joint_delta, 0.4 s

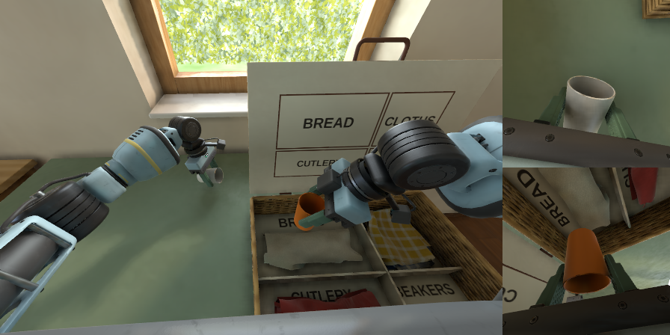R joints 111 59 -79 139 90 -69 8, 372 -137 204, 16 45 -88, -95 32 -1, 56. L joints 92 19 -65 64 78 -90 111, 602 116 61, -8 -25 -97, -95 30 0, 54. Torso joints 424. Base. Head -3 46. Camera 185 -4 534, 70 -4 -72, -5 -100 0

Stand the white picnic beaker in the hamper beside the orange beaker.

R500500500500500500500497 L450593556574594530502497 E501499
